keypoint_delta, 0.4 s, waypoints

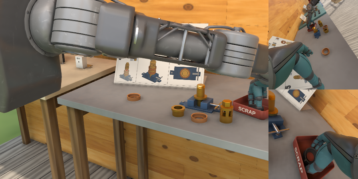R 418 461 1034, 1 100 1, 14 -1 99, 64, tips 15 7 124, 24 86 126, 6 86 125, -10 41 60. L -146 314 1306, 1 100 0, -96 1 29, 96, tips 15 12 123, 21 -106 124, 4 -106 125, -13 -107 122. Base. Camera 483, -1 34 94, 100 4 0

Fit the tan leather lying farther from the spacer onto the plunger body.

R500471500500500505499500496t500501500i500500500m500500500r500499505 L500500500 B500500500
